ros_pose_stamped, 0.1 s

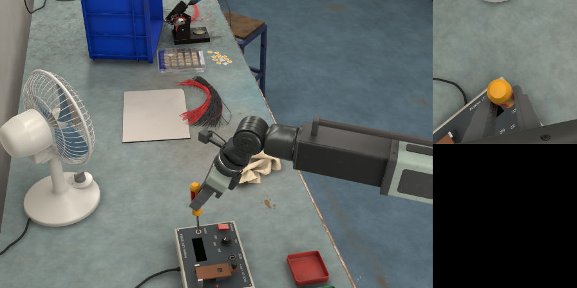R 750 -386 921, 42 -22 -88, -46 -89 1, 25. Camera 903 559 1854, -16 -77 -62, -98 20 1
pose: {position: {x: 0.7500, y: -0.3861, z: 0.9215}, orientation: {x: 0.943, y: -0.227, z: 0.237, w: 0.061}}
gripper: {position: 0.0249}

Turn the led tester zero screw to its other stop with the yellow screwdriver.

pose: {position: {x: 0.7503, y: -0.3862, z: 0.9203}, orientation: {x: 0.921, y: -0.308, z: 0.226, w: 0.081}}
gripper: {position: 0.0000}
